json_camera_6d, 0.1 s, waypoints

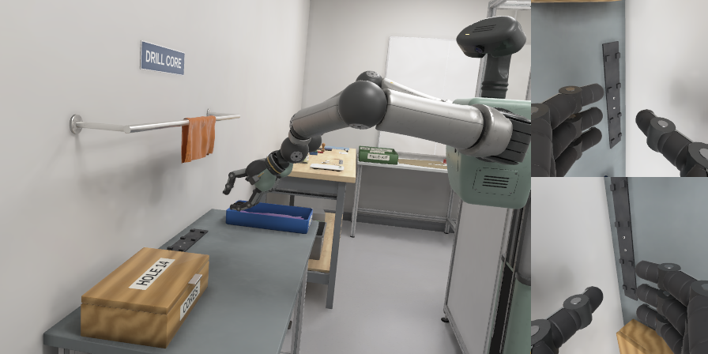R -36 21 1550, -76 59 26, 61 79 -3, 30, tips 0 -24 145, 23 23 147, 0 23 147, -23 23 147. L -94 59 1352, -75 58 33, -59 -81 9, 30, tips 0 24 145, 23 -23 147, 0 -23 146, -23 -23 146. Base. Camera 534, 7 -98 -17
{"right": {"position": [-0.036, 0.021, 1.550], "rotation": [0.225, -0.134, 0.965, 0.608, 0.794, -0.031], "gripper": 0.030, "thumb": [0.000, -0.024, 0.145], "index": [0.023, 0.023, 0.147], "middle": [0.000, 0.023, 0.147], "ring": [-0.023, 0.023, 0.147]}, "left": {"position": [-0.094, 0.059, 1.352], "rotation": [-0.318, 0.131, -0.939, -0.585, -0.806, 0.086], "gripper": 0.030, "thumb": [0.000, 0.024, 0.145], "index": [0.023, -0.023, 0.147], "middle": [0.000, -0.023, 0.146], "ring": [-0.023, -0.023, 0.146]}, "base": [0.000, 0.000, 0.000]}

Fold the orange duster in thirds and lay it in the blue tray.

{"right": {"position": [-0.077, 0.002, 1.572], "rotation": [0.131, -0.161, 0.978, 0.398, 0.912, 0.097], "gripper": 0.030, "thumb": [0.000, -0.024, 0.145], "index": [0.023, 0.023, 0.147], "middle": [0.000, 0.022, 0.146], "ring": [-0.023, 0.023, 0.147]}, "left": {"position": [-0.120, 0.042, 1.367], "rotation": [-0.271, 0.146, -0.952, -0.373, -0.927, -0.036], "gripper": 0.030, "thumb": [0.000, 0.025, 0.145], "index": [0.023, -0.023, 0.147], "middle": [0.000, -0.023, 0.146], "ring": [-0.023, -0.023, 0.146]}, "base": [0.000, 0.000, 0.000]}
